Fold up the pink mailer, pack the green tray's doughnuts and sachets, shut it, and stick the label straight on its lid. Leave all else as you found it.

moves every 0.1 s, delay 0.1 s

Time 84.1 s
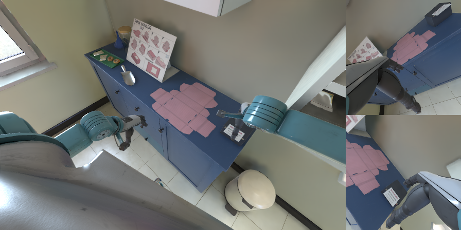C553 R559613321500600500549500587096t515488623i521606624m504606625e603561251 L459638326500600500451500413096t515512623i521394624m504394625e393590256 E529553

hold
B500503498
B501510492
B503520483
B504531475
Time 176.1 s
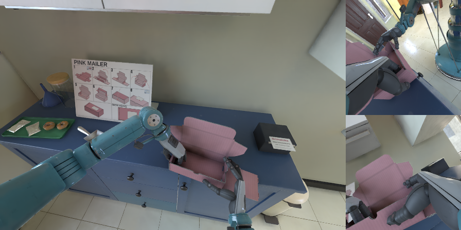C544 R538628306441513580574470560096t515493623i521603625m504604625e548610186 L499636321491600503407490536004t516461622i521442624m504441624e425593290 E510544

Lt502478490m500507497
Rt501503500 Lt502477489i499518493
Rm497496501 Lt503476489i499518492m501508497
L500501500t503475488i499519492
R499502500498498501500 L500502500
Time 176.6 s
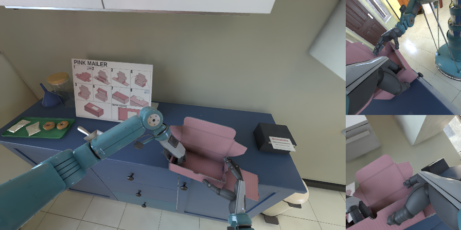C544 R538628306441513580574470560095t515493623i521603625m504604625e548610186 L499636321491600503407490536004t516461623i521442625m505441624e425593290 E510544

R498502501498496501500 Lt503473487i499520491m500509496
R497503501499496502500t501502501 L500502500t503472486
R496503500499496502500t501502501m498496500 L499503500
R496503500498495501500e508501501 Lt500468483i491519490
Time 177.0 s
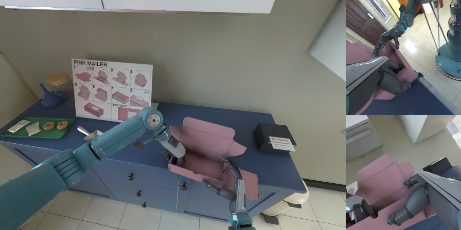C544 R537628306436513576571470564094t515494624i521603625m504604625e552610187 L499636321491600503407490535003t519462623i529444624m504443624e425593290 E510544

R497503500498495501500m497495500 L499503500500501501500
Rt500498500 Lt501467482i493521489m500508496
R500502500t499496500
R501498499499498501500t499496500 Lt504467482i499523489m501510495
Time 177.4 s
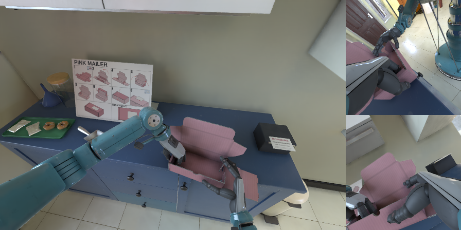C544 R536628306433513573568471567095t516494624i521603625m504604625e554611187 L499636321490599503407490536003t516461623i521443624m504442624e425593290 E510544

R503494497499496501500 Lt504466481i499523488
R506491495499495501500t500499500m499496501
R511490491500495501500e522495492 L500502500
R522493484500493501500m502503500e528492488
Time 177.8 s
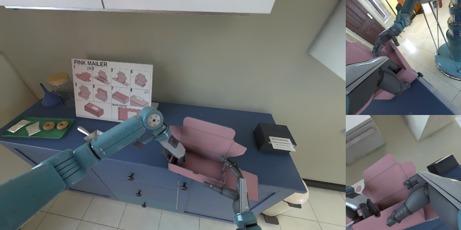C544 R538624304428513569564472572096t515490624i521603625m502599626e563610185 L499636321490599503407490536003t516461623i522443624m504442624e425593290 E510544

R533496478500491500500e535488485
R539497474500490500500m502503499e535485484
R537498476500491500500m501502500e526486486
R522499485
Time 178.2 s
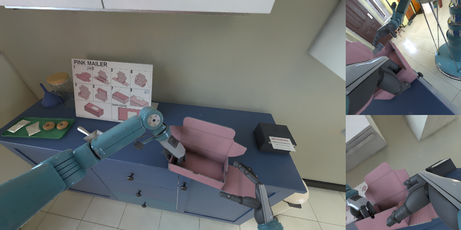C544 R553623293420514558553472580096t515490624i521603625m504603625e576604178 L499636321490599503407490536003t516461623i522443624m504442624e425593290 E510544

hold
hold
hold
hold
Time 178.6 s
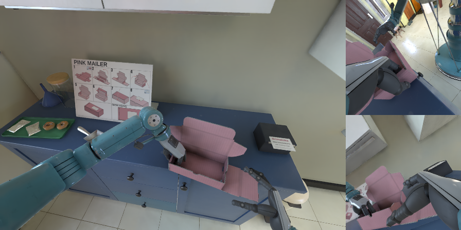C544 R555623292419513558553472580096t515490624i521603625m504604626e577603178 L499636321490599503407490536003t516461623i522443624m504442624e425593290 E510544

R500500500
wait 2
R485490512e495505507
R471479524e497509515
R464473530
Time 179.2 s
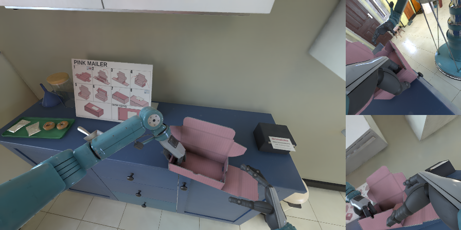C544 R549619297419513558553472580096t515490624i521603625m504604626e576605181 L499636321490599503407490536003t516461623i522443624m504442624e425593290 E510544

R468476529
R482485524
R497494518
R505499513
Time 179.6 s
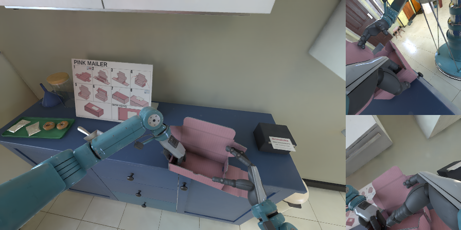C544 R541612307420513558553472580096t515490624i521603625m504603626e580608190 L499636321490599503407490536003t516461623i522443624m504442624e425593290 E510544

R505500511
R503500507
R502500501
R504500490m500500499
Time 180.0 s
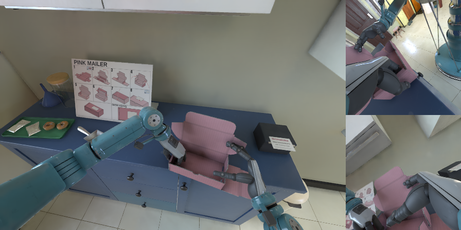C544 R542611309419513558553472580096t515490624i521603625m504603626e581609193 L499636321490599503407490536003t516461623i522443624m504442624e425593290 E510544

R509501479
R519501467 L500503499500497500500
R528502461e498482462 L499504499500494500500
R532512465e495485469 L499504498500492500500
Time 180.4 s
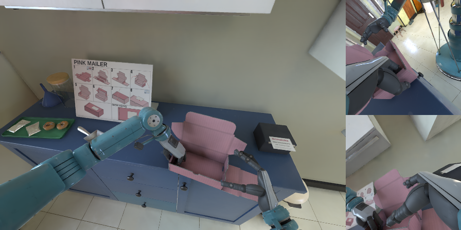C544 R550612297420514558553472580096t515490624i521603625m504603625e580604180 L499636321491600503406490532003t516461623i522443624m504442624e425593290 E510544

R532521474e489493482 L499504498500493501500
R521517486e489499493 L499504499500495501500i498523489m501512495
hold
hold
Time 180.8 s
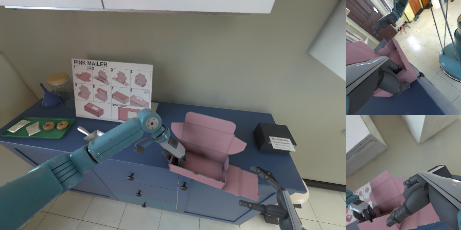C544 R558618290419513558553472580096t515490624i521603625m504603625e577602175 L499636321490600503404490525003t515461623i520444624m505441624e424594288 E510544

hold
hold
R504503497504497487500t500504500i500498500m500496500
R507506493509495474500t500510500i500493500m500490500
R509508491511495468500t500513500i500488500m500487500
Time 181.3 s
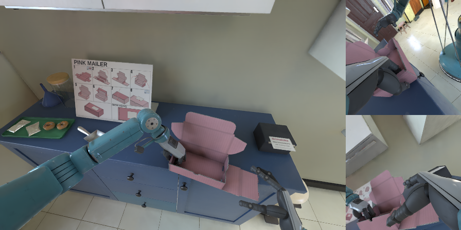C544 R559619289420521556546462580093t515493624i521601625m504601625e578601175 L499636321491600503404490525003t515461623i520444624m505441624e424594288 E510544

R509508491510495467500t500512500i500489500m500487501e507495497
R509508491510494467500t500513500i500489500m500487501e510494497
R508508490510494468500t500513500i500488500m500488500e507495496
R507508490511494468500t500511500i500489500m500489500e503495495
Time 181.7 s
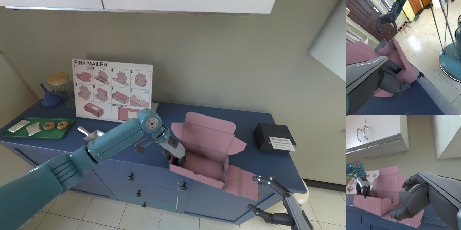C544 R564624284435551556510433573057t515511624i521584626m504582626e580599174 L499636321491600503404490525003t515461623i520444624m505442624e423594288 E510544

R507508490511494468500t500504500i500495500m500495500e502495494
R507509491510495468500t500502500i500495500m500497500e501495493
R507510491510495468500t500501500i500497500e499495492
R506509490510494468500t501515497i500489498m500494498e497494492
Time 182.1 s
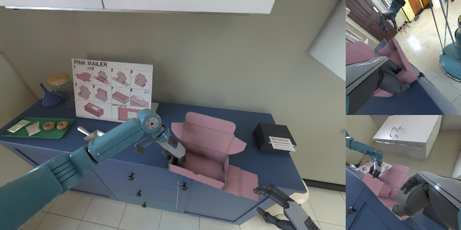C544 R567628281456567560475427563046t515516624i521577626m504576625e581597171 L499636321491600503404490525003t515461623i520444624m505442624e423594288 E510544

R506509490510494468500t500501500i500499500m500499500e495494491
R507511490511495468500t500499500e493495490
R506512490511495468500
R503515492510495468500
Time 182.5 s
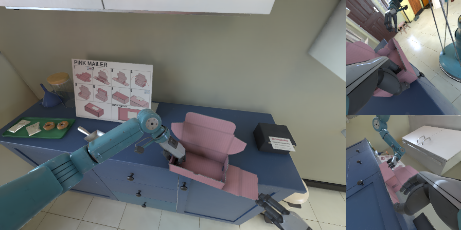C544 R572633276488570570433442547040t515519624i521575625m504575625e577595167 L499636321491600503404490525003t515461623i520444624m505442624e423594288 E510544

R500517495510494467500 Lt506465480i500522489m499512493
R498521497510494467500
R498523499510495470500
R500528502506497481500
